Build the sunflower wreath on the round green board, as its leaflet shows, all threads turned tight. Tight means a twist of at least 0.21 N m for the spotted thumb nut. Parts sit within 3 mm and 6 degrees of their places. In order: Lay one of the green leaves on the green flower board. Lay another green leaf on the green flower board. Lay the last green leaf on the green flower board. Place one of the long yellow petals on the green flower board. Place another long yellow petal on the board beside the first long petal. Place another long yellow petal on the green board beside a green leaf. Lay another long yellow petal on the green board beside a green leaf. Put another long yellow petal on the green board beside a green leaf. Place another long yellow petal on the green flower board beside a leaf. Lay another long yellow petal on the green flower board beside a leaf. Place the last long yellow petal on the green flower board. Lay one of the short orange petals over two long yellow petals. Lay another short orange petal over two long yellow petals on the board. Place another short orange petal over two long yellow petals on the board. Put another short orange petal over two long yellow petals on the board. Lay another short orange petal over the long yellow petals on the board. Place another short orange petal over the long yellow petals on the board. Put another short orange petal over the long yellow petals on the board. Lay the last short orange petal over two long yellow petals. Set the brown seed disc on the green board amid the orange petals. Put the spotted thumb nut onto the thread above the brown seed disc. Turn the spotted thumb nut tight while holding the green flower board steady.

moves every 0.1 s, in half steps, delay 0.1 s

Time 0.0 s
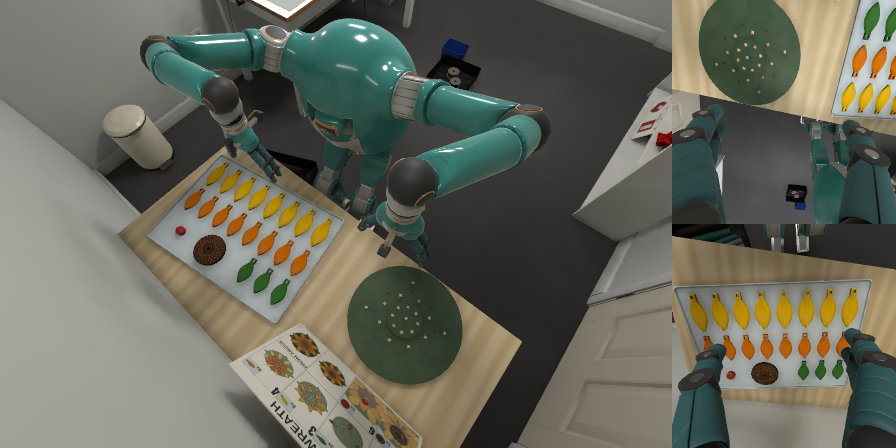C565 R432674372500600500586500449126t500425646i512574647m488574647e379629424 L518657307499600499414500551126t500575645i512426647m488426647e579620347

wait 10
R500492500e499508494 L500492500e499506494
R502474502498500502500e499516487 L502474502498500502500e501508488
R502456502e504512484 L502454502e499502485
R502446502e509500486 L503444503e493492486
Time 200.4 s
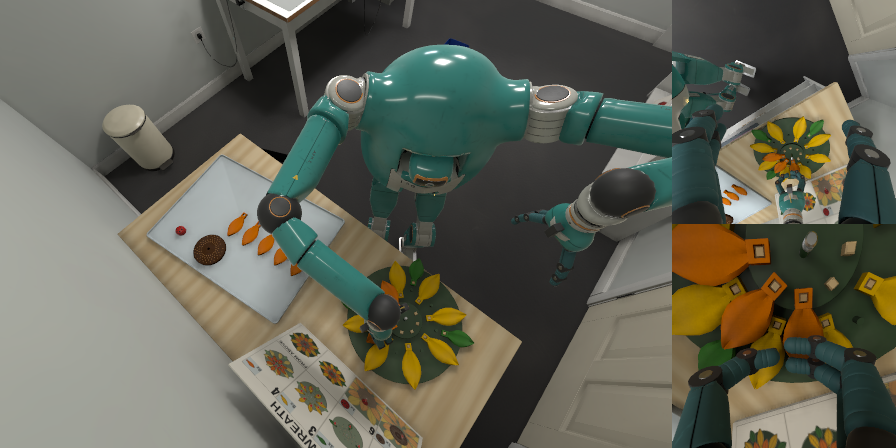C565 R513726272498600499546500411003t500488630i512508631m488508631e459647320 L598665305500600500524500403126t500575645i512426647m488426647e668613329

R500488500500500498500t500488501i500515500m500515500
R498474500501500496500t500480501i500523500m500519500
R488462509503502497500m500516500
R475454521502506498500t500490500m500512500
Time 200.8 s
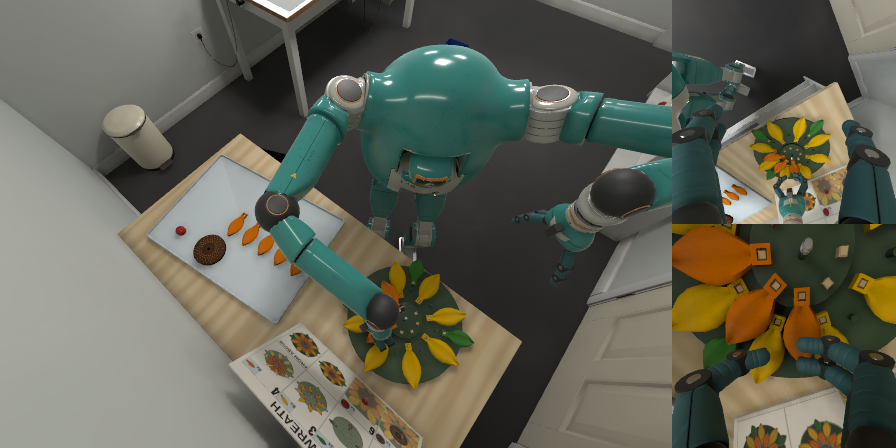C565 R512723272500600500546500411032t500474631i512524631m488522631e458646320 L598665305500600500524500403126t500575645i512426647m488426647e668613329

R458462531500538500500
R446474539500574500500
R436488547500598500500
R431494550500608500500t500500499
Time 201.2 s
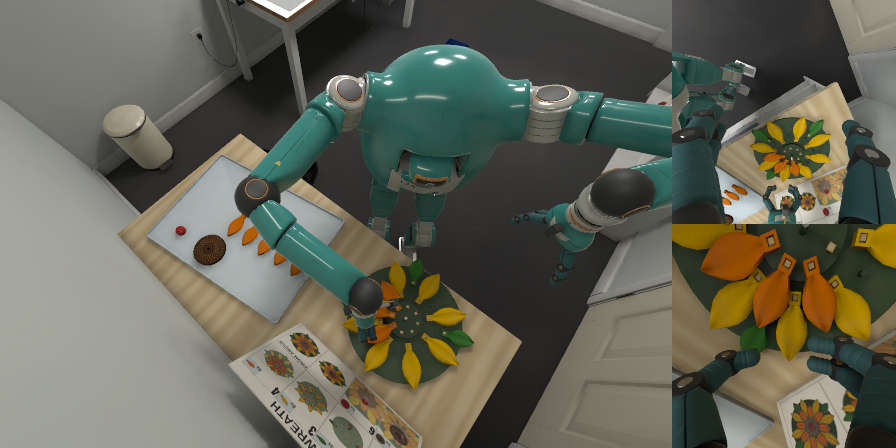C565 R503715279500600500511500401046t500467631i512531631m488531631e449640326 L598665305500600500524500403126t500575645i512426647m488426647e668613329

R428498553500614500500e438480556
R428498553500614500500e441478558
R429500551502614500500e445482561
R429502551502614498500e448488564
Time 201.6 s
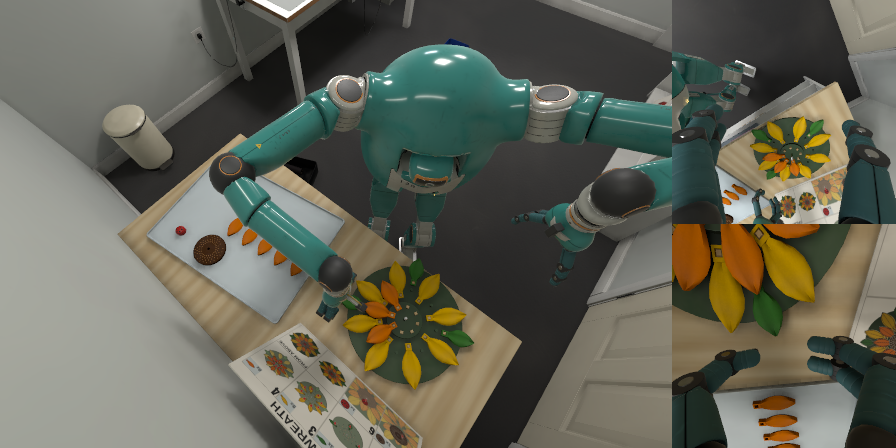C565 R487715290500600499435499424046t500468630i512531631m488531631e435636338 L598665305500600500524500403126t500575645i512426647m488426647e668613329

R429498551500614500500e451484569
R430500554500612500500e458484568
R431500552500612500500e461484571
R428502553502614500500e465484574
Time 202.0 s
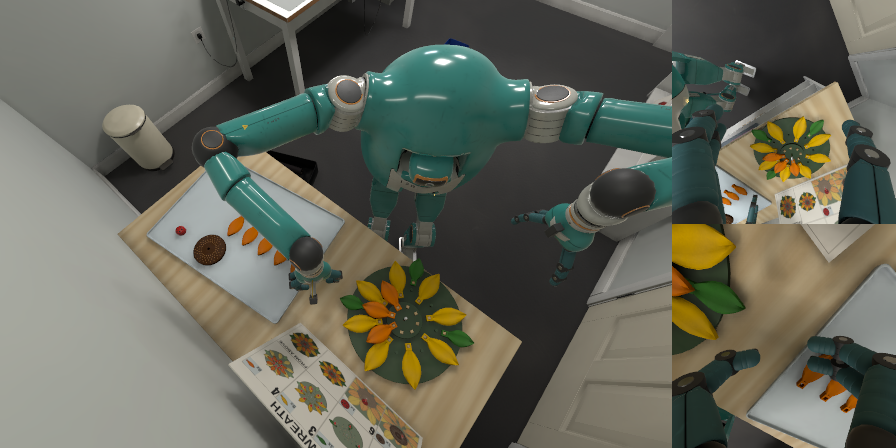C565 R472715301500600499400500498046t500468630i512531631m488531631e425633352 L598665305500600500524500403126t500575645i512426647m488426647e668613329

R427500551502616500500e471482573
R429500551502614500500
R431498552500614500500
R430500554500614500500
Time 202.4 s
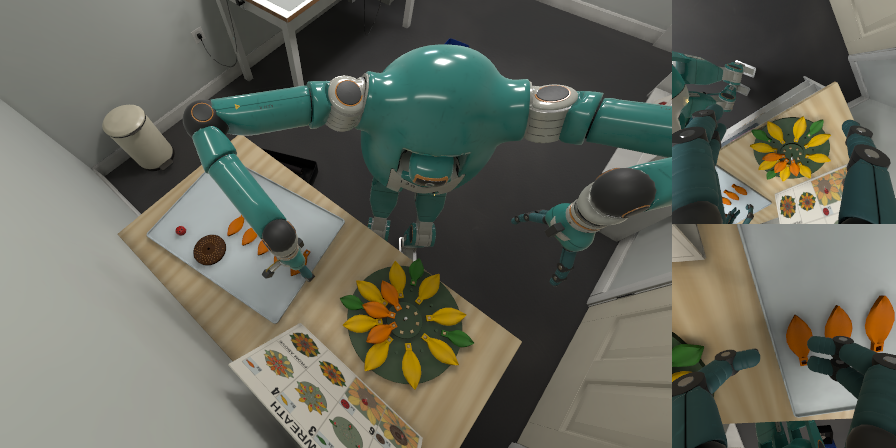C565 R457715312500600500432500574046t500468630i512531631m488531631e418630368 L598665305500600500524500403126t500575645i512426647m488426647e668613329

R429500551500612500500
R429500551500612502500
R431500552502612502500
R431500552500612500500
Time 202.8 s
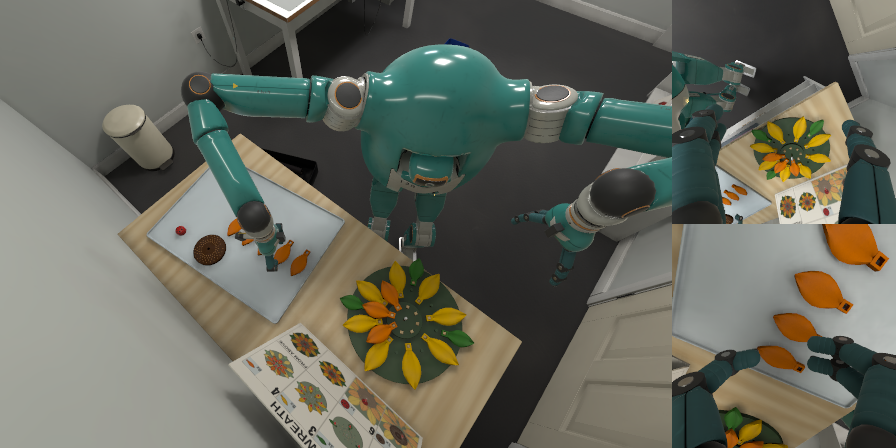C565 R441715323500600499509501600046t500468630i512531631m488531631e415625385 L598665305500600500524500403126t500575645i512426647m488426647e668613329

R428500553500614500500
R429500551500612500500
R429506551500612500500e509486551
R428512553500612500500e508492545
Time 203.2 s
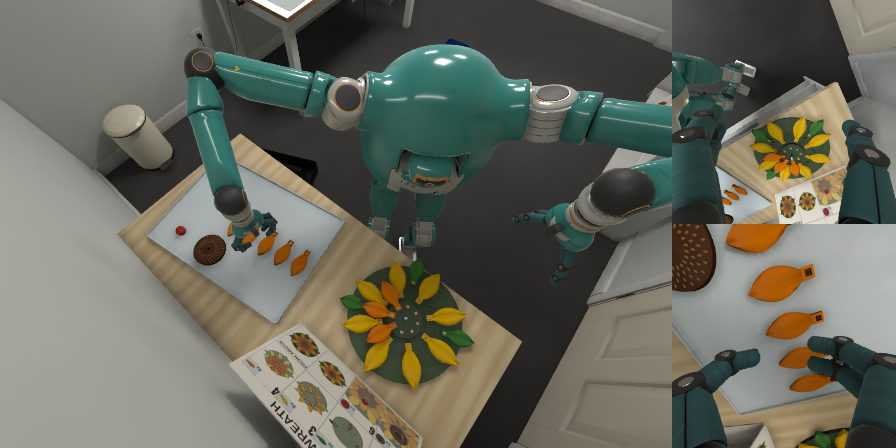C565 R426715335500600500580500560046t500468630i512531631m488531631e416621398 L598665305500600500524500403126t500575645i512426647m488426647e668613329

R429520551500612500500
R429524551500612500500
R435526549502604500500
R443524542500588500500
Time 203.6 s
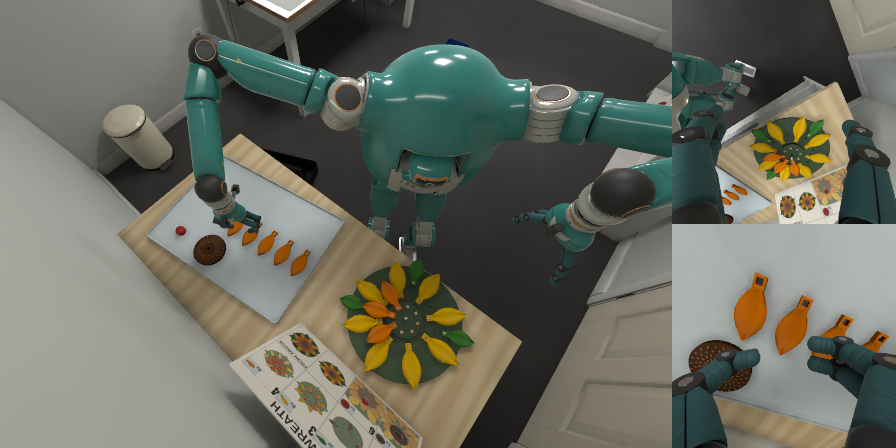C565 R411720346501600500598499481046t500468630i512531631m488531631e418619406 L598665305500600500524500403126t500575645i512426647m488426647e668613329

R455524535500554502500
R466524525
R480518514
R493512505500500500500
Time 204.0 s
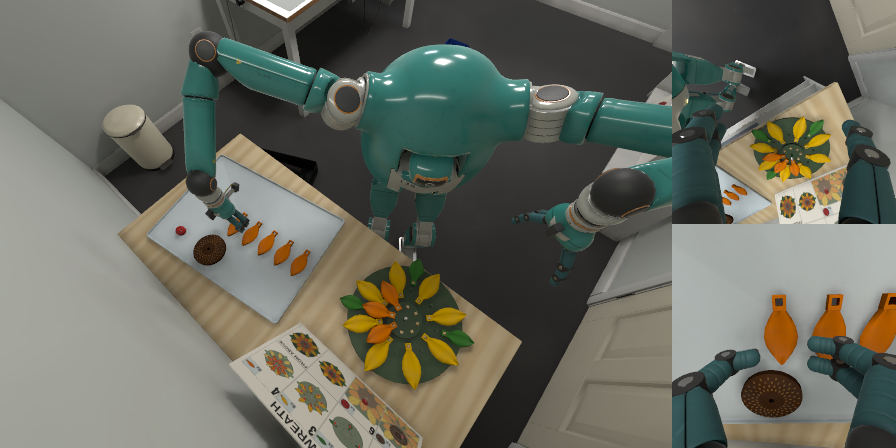C565 R402725352500600500587500451046t500468630i512531631m488531631e419618408 L598665305500600500524500403126t500575645i512426647m488426647e668613329

hold
hold
hold
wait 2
R502512500
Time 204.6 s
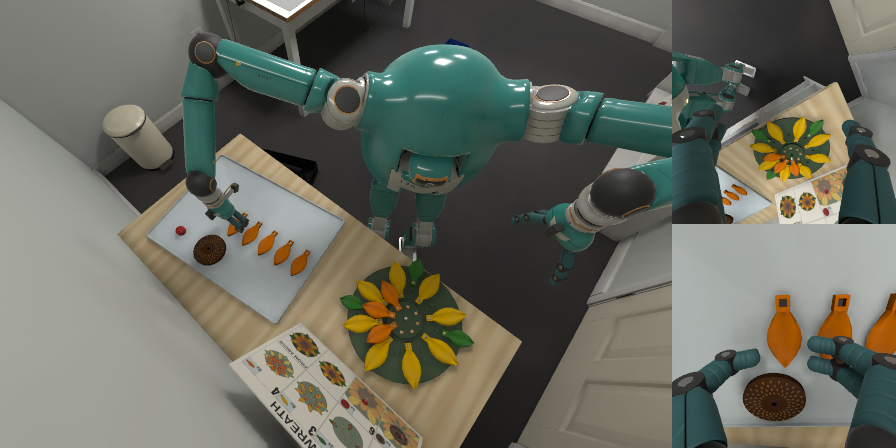C565 R402726352500600500587500450046t500468630i512531631m488531631e418618407 L598665305500600500524500403126t500575645i512426647m488426647e668613329

R502524502500502500500
R502528502
R500526502500502500500
R500526502
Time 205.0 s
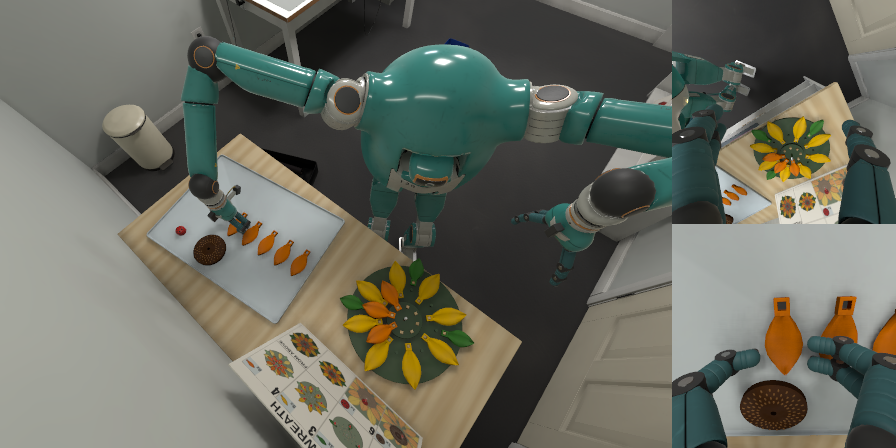C565 R402730353500600500586500450046t500468630i512531631m488531631e418619405 L598665305500600500524500403126t500575645i512426647m488426647e668613329

R500524500
hold
R500504500
hold
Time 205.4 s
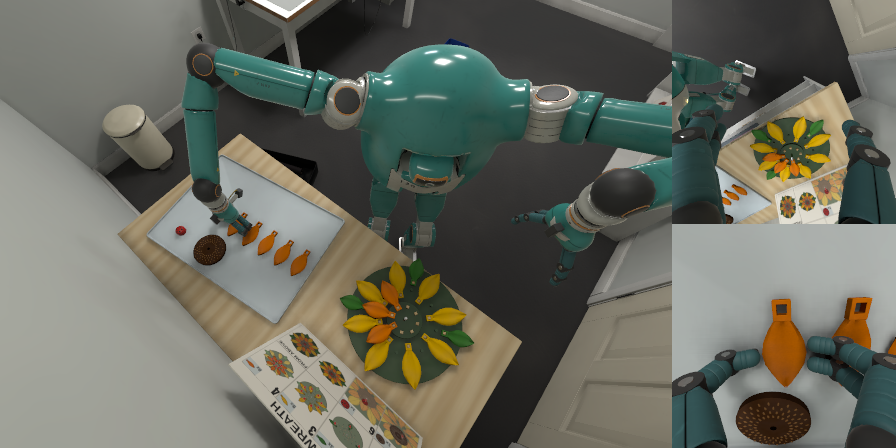C565 R402734353500600500586500449046t500468630i512531631m488531630e417621402 L598665305500600500524500403126t500575645i512426647m488426647e668613329

hold
hold
Rt500504500i500495500m500495500
hold
Rt500505500i500495500m500495500
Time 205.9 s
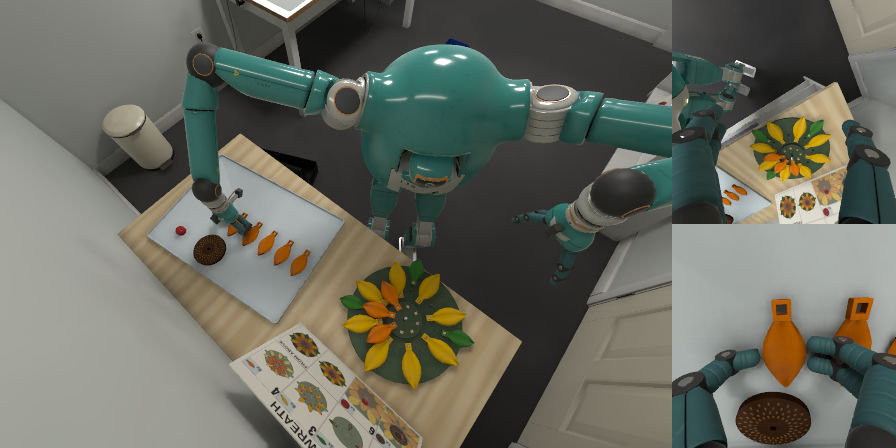C565 R402734353501600499586499449045t500468630i512530631m488530630e417621402 L598665305500600500524500403126t500575645i512426647m488426647e668613329

Rt500505500i500495500m500495500
Rt500499500i500499500m500500501
Rt500501499i500498499m500498499
Rt500503498i500497498
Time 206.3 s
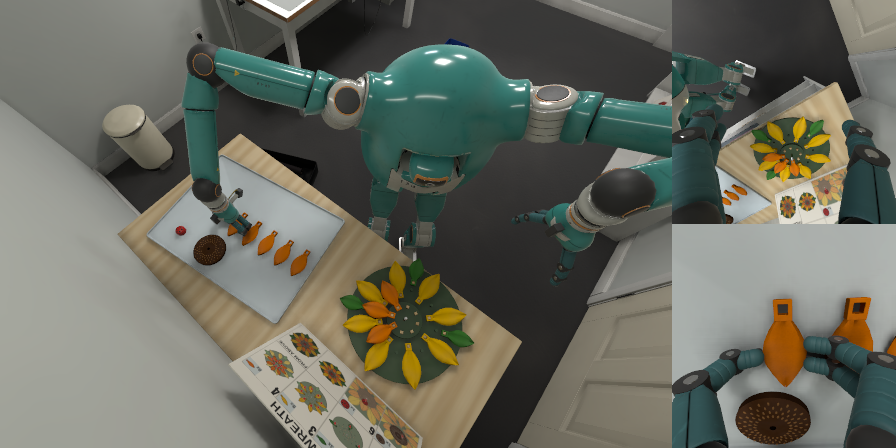C565 R402734353501600500586499449039t500471630i512527631m488527631e417621402 L598665305500600500524500403126t500575645i512426647m488426647e668613329

hold
Ri500497499m500497499
hold
Rt500502500
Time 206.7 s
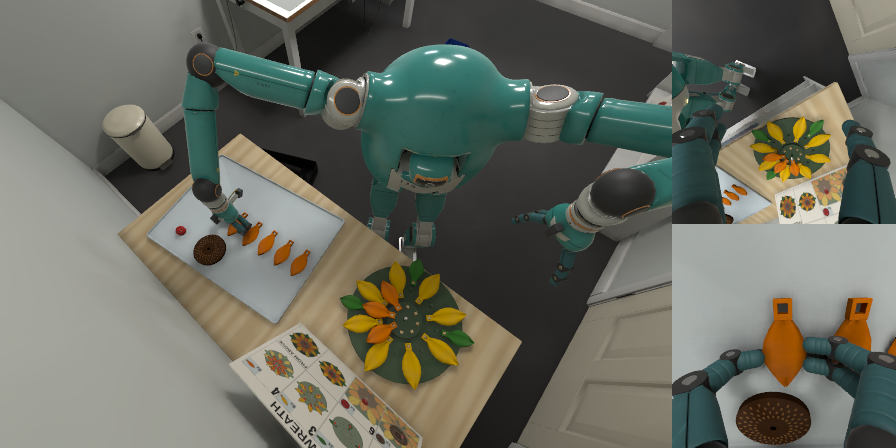C565 R402734353500600500586500449037t500472628i512526630m488526630e417621402 L598665305500600500524500403126t500575645i512426647m488426647e668613329

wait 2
R500490500
R502474498
R509456488t500503500
R518444473
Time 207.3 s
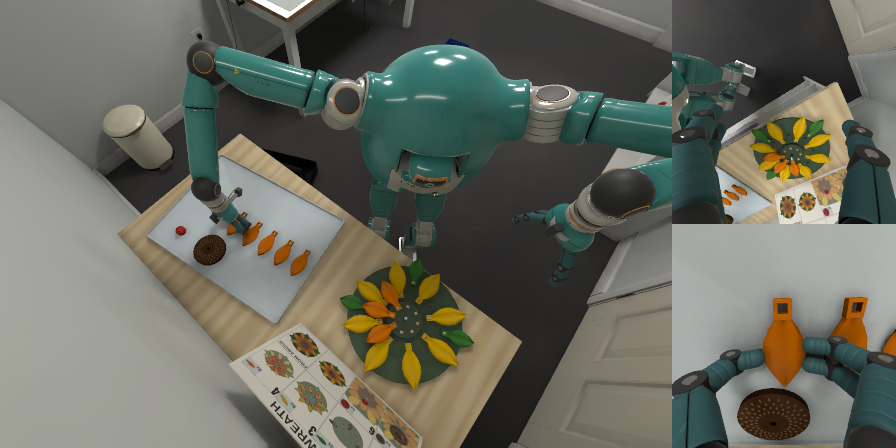C565 R402732353500600500586500449036t500472629i512525630m488526630e417620404 L597665305500600500524500403126t500575645i512426647m488426647e668613329

R537444445500498500500i500497500
R556454418500496500500t500503499m500497500
R575474396500494500500
R584490386500494500500
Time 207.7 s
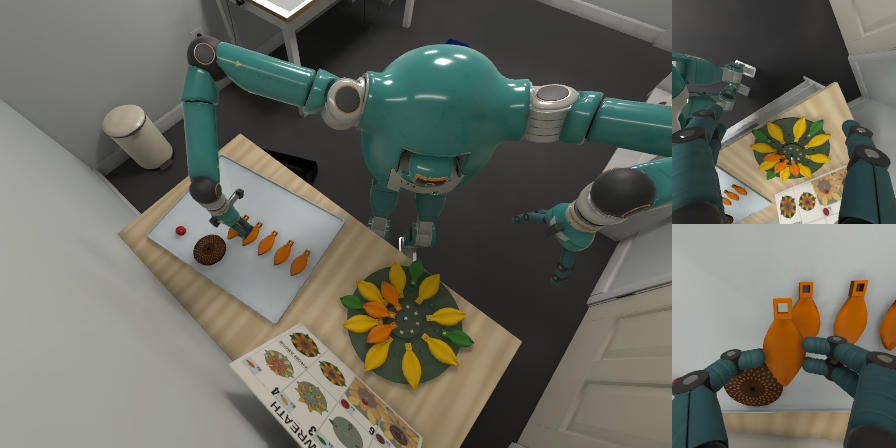C565 R410720342500600500587500451036t500472630i512525631m488526630e417619403 L598665305500600500524500403126t500575645i512426647m488426647e668613329

R588498383500494498500
R592500384500494498500e498538393
R595502390500494500500e509530387
R600500394500492500500
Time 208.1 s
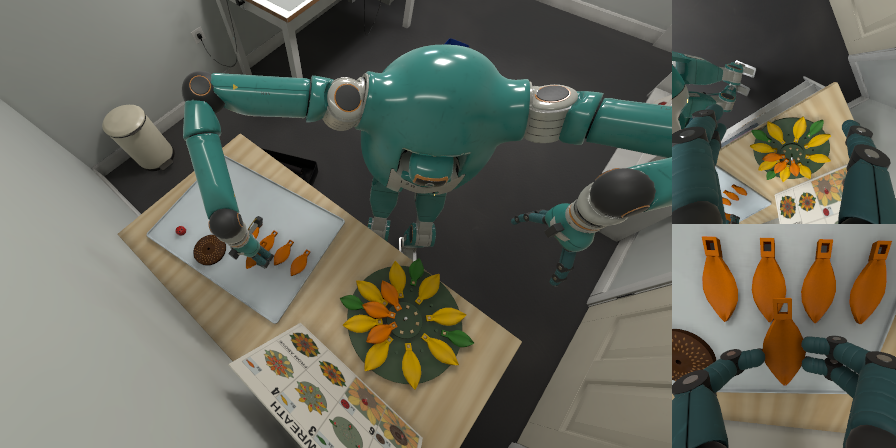C565 R429719317501600500589500454036t500472630i512525631m488525630e415627383 L598665305500600500524500403126t500575645i512426647m488426647e668613329

R603500398500492500500
R606502403498494500500
R614500407498494500500
R619500412500492500500e562520391
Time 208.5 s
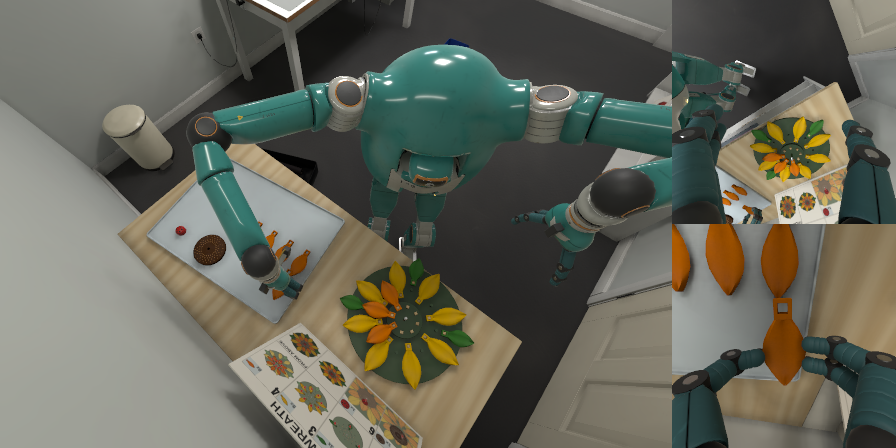C565 R451719295500600500591500459036t500472630i512525631m488525630e421633359 L598665305500600500524500403126t500575645i512426647m488426647e668613329

R622500417500492500500
R624500424498492500500
R628502433498494500500
R630502433498494500500
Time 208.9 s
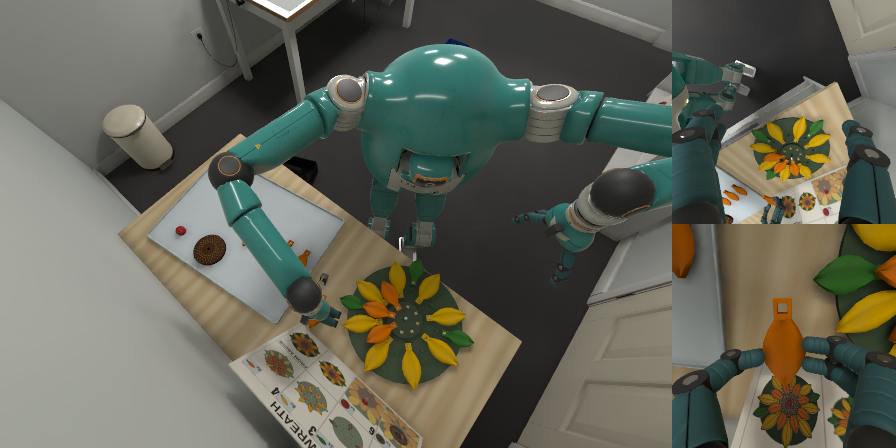C565 R477719278500600501593500464036t500472630i512525631m488525630e436638337 L598665305500600500524500403126t500575645i512426647m488426647e668613329

R631510438500492500500
R630516444500492500500
R620518452498494500500
R602522460498496500500
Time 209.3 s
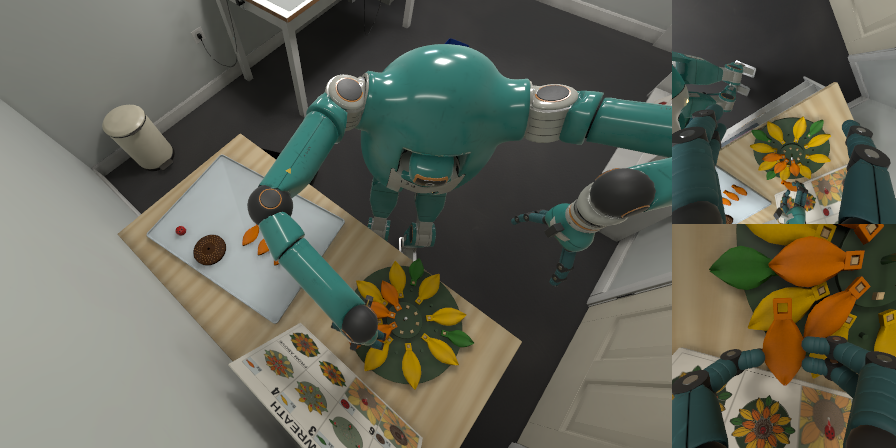C565 R505721265500600501595500469036t500472630i512525631m488525630e458644320 L598665305500600500524500403126t500575645i512426647m488426647e668613329

R575520470
R550518481498498500500
R525514489
R507510495
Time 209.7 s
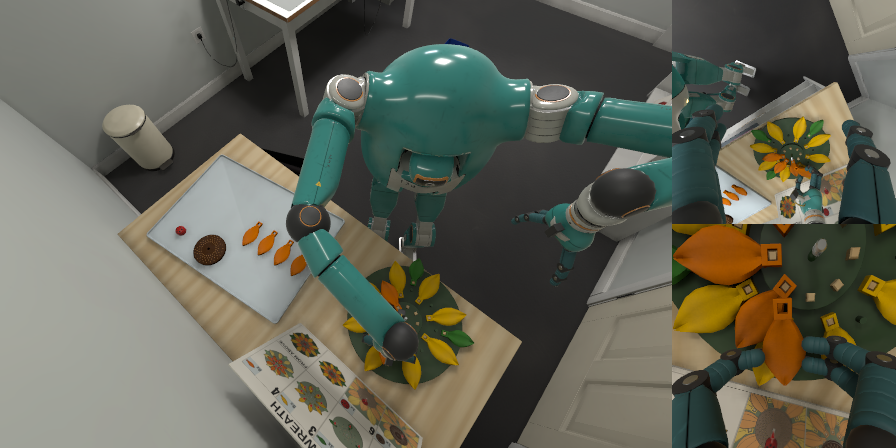C565 R522725258500600500596500471036t500472630i512525631m488525630e476649314 L598665305500600500524500403126t500575645i512426647m488426647e668613329

R498504500
hold
hold
hold
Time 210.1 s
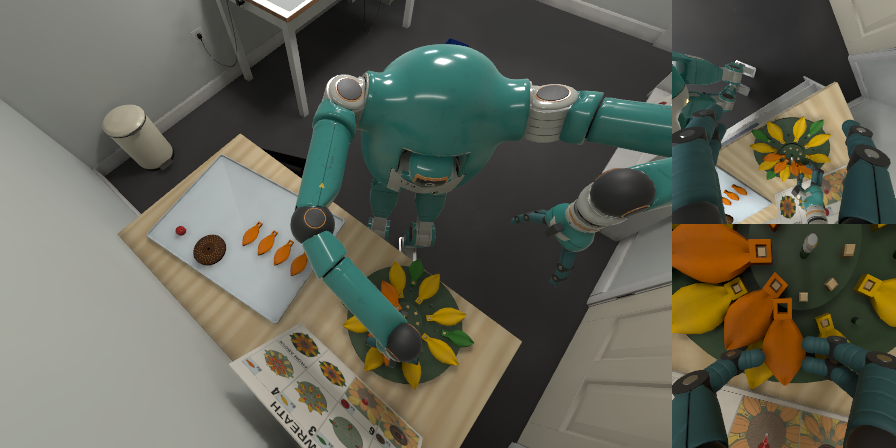C565 R523726257500600500596500472036t500472630i512525631m488525630e477649314 L598665305500600500524500403126t500575645i512426647m488426647e668613329

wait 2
R514502501498500502500
R527502500
R529502500496500501500
R520502501
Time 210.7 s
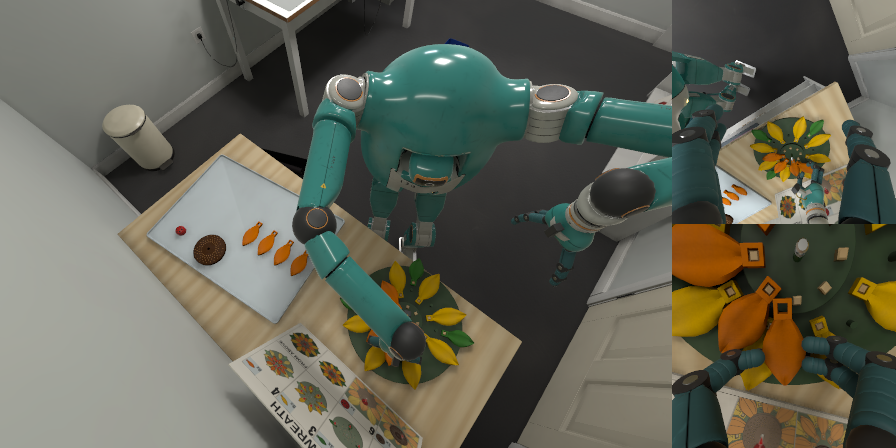C565 R526726258500600499596500472036t500472630i512525631m488525630e478650314 L598665305500600500524500403126t500575645i512426647m488426647e668613329

R510506500
R503510497
R500510498
R502506502
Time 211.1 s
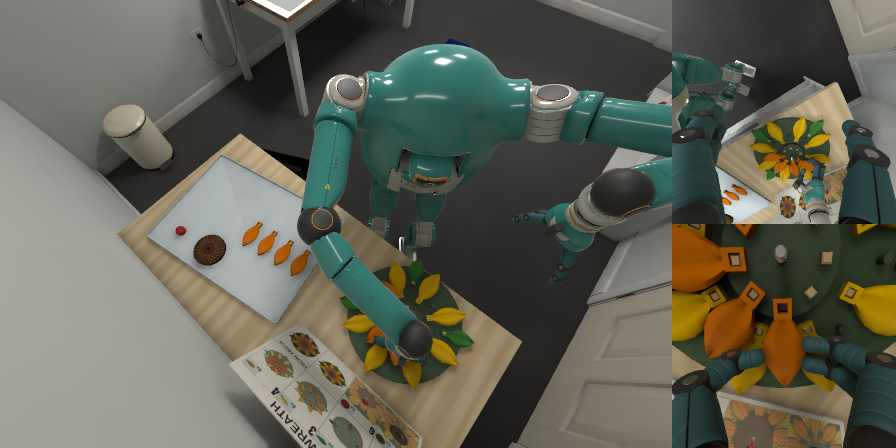C565 R528728257499600497596500471036t500472630i512525631m488525631e480650313 L598665305500600500524500403126t500575645i512426647m488426647e668613329

R500504502
R498506502
hold
R500504500
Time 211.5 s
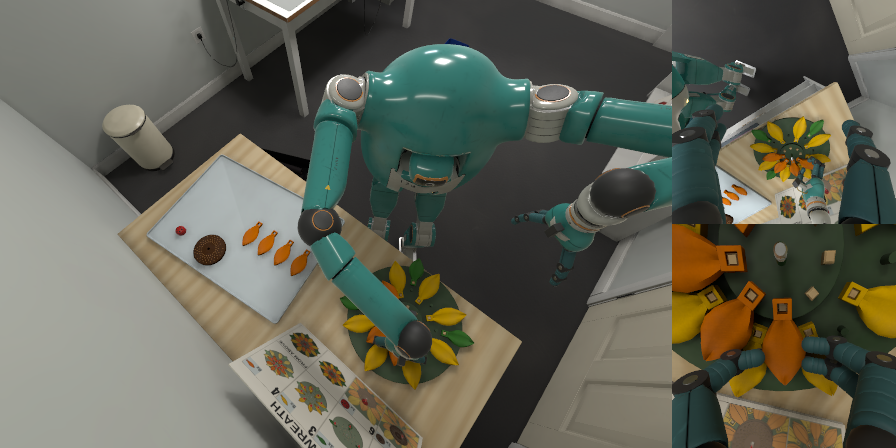C565 R528729258499600497596500471036t500472630i512525631m488525631e480651313 L598665305500600500524500403126t500575645i512426647m488426647e668613329

hold
hold
hold
Rt500502499i500499500m500499499
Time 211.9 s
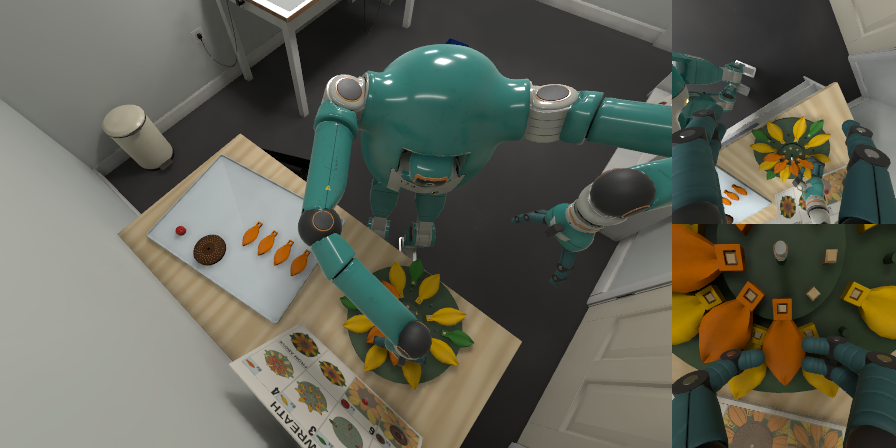C565 R528729258499600497596500471036t500472630i512525631m488525631e480651313 L598665305500600500524500403126t500575645i512426647m488426647e668613329

Rt500501500i500499500m500499500
Rt500498500i500502500m500502500
Rt500497500i500503500m500503500
Rt500497500i500503500m500503500
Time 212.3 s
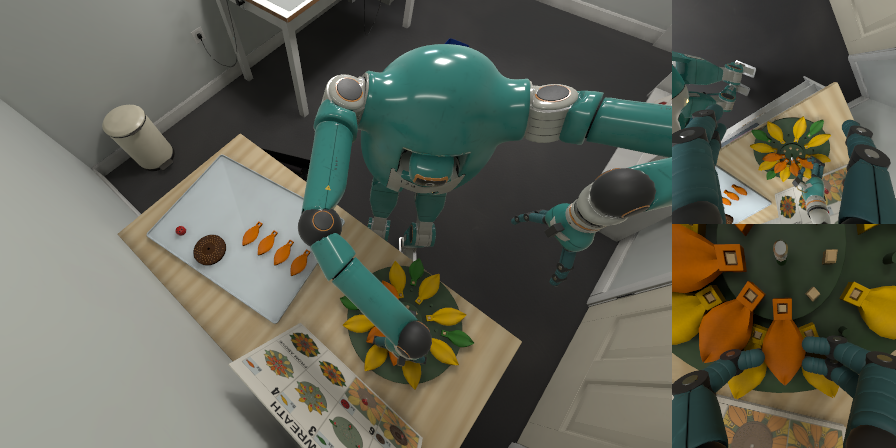C565 R528729258499600497596500471038t500471630i512526631m488526631e480651313 L598665305500600500524500403126t500575645i512426647m488426647e668613329

Rt500499500
hold
Ri500501500
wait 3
R500486498502500500500t500498500i500502500m500502500
R498472500506500499500
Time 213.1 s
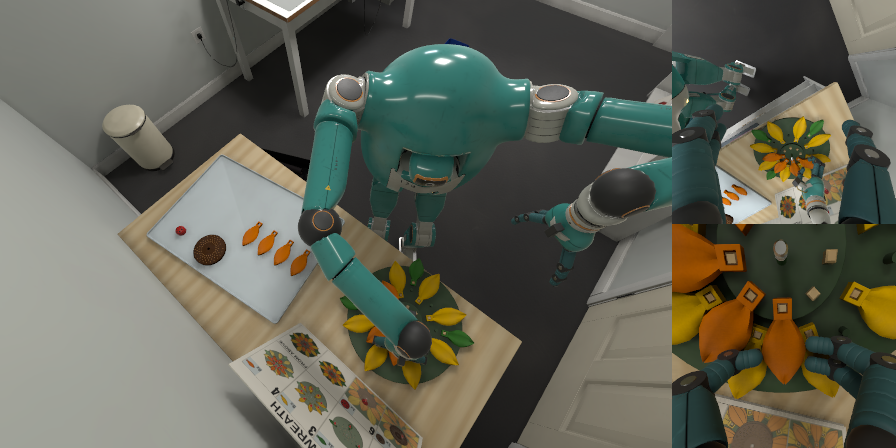C565 R528729258499600497596500471042t500470630i512529631m488528631e480651313 L598665305500600500524500403126t500575645i512426647m488426647e668613329

R488458509m500502500
R470454524e451460507
R442460546500502500500
R415474565500504498500
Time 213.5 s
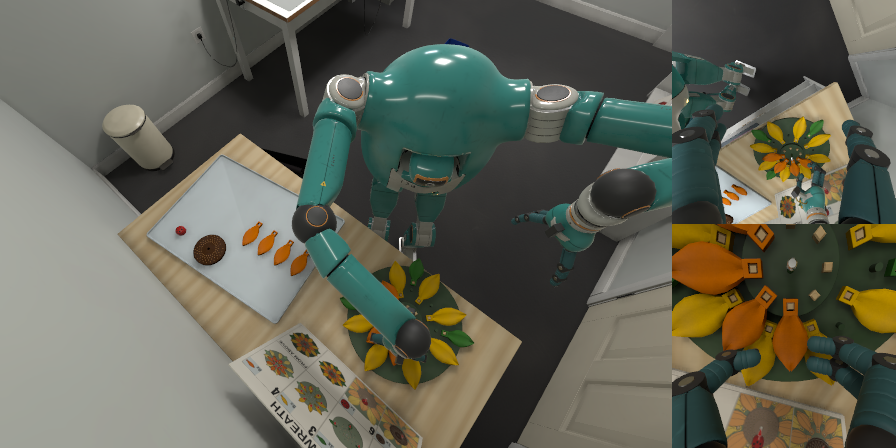C565 R525721260500600500596500471045t500468630i512531631m488530631e476646314 L598665304500600500524500403126t500575645i512426647m488426647e668613329

R395488581502506498500
R388498587502508500500
R383500590502508500500
R385500591502506500500
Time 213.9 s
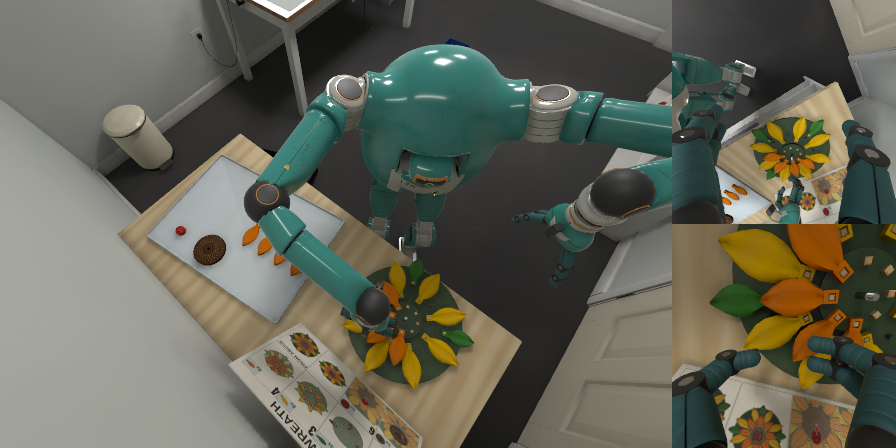C565 R505718276500600499595500467046t500468630i512531631m488531631e451639324 L598665305500600500524500403126t500575645i512426647m488426647e668613329

R385500589502506500500
R385500589502508500500e413474603
R383500590502508500500e423468612
R385500589500506500500
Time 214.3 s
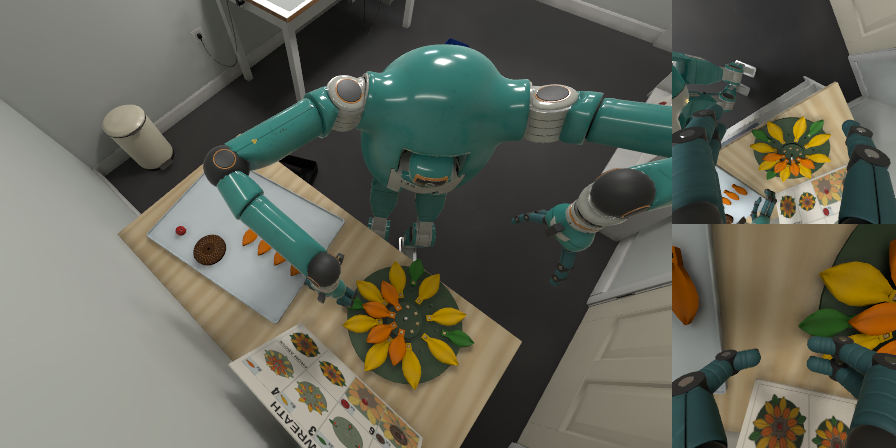C565 R480718295500600500593500462046t500468630i512531631m488531631e429635345 L598665305500600500524500403126t500575645i512426647m488426647e668613329

R385500589500506500500
R385500589502508500500
R385500589502508500500
R385502589502508500500
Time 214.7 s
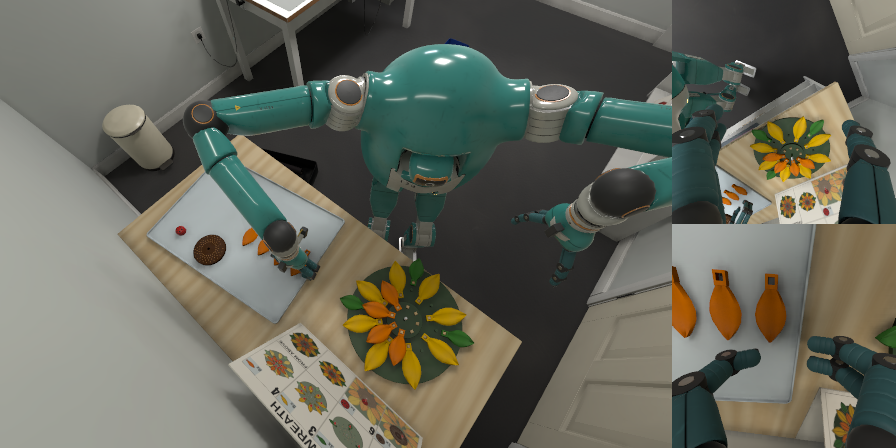C565 R455718314500600500591500458046t500468630i512531631m488531631e417629371 L598665305500600500524500403126t500575645i512426647m488426647e668613329

R385508589502506500500
R388516585500506500500
R398522577500506502500
R415524567500506502500
